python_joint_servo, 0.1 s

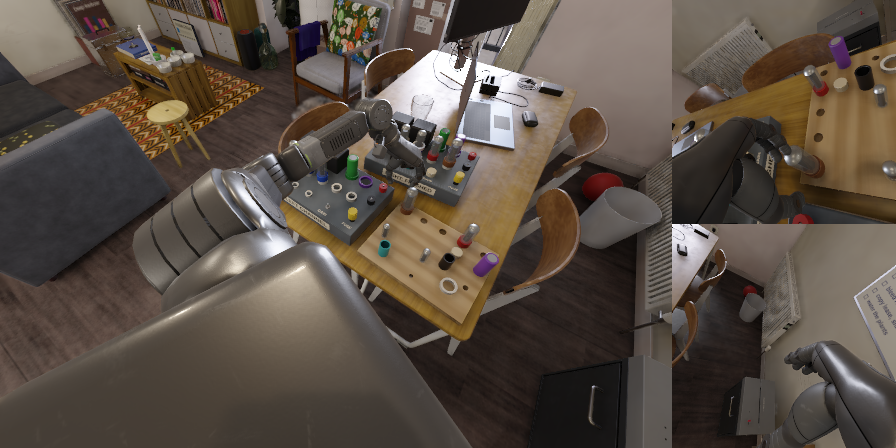R joints 114 38 -75 76 -102 94 -143, 554 -228 1336, 0 0 -100, 100 0 0, 96, tips 15 -12 123, 21 106 124, 4 106 125, -13 107 122, -28 104 102. L joints 22 49 -8 79 73 -71 -44, 484 427 892, 0 0 -100, -79 61 0, 45, tips 16 -17 124, 23 -77 125, 6 -77 125, -10 -41 64, -22 -40 57. Torso joints 369. Base. Head 58 54. Camera 32 63 1451, 31 49 -82, 85 -53 0
right.servo_j([1.991, 0.661, -1.310, 1.335, -1.776, 1.642, -2.499])
right.gripper.move(0.096)
right.move_thumb(0.015, -0.012, 0.123)
right.move_index(0.021, 0.106, 0.124)
right.move_middle(0.004, 0.106, 0.125)
right.move_ring(-0.013, 0.107, 0.122)
right.move_little(-0.028, 0.104, 0.102)
left.servo_j([0.386, 0.851, -0.131, 1.371, 1.281, -1.240, -0.764])
left.gripper.move(0.045)
left.move_thumb(0.016, -0.017, 0.124)
left.move_index(0.023, -0.077, 0.125)
left.move_middle(0.006, -0.077, 0.125)
left.move_ring(-0.010, -0.041, 0.064)
left.move_little(-0.022, -0.040, 0.057)
torso.move(0.369)
base.move(0.000, 0.000, 0.000)
head.move(1.008, 0.950)

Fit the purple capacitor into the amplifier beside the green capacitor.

left.servo_j([0.404, 0.784, -0.202, 1.489, 1.153, -1.215, -0.565])
left.gripper.move(0.046)
left.move_thumb(0.016, -0.016, 0.124)
left.move_ring(-0.010, -0.040, 0.065)
left.move_little(-0.021, -0.040, 0.058)
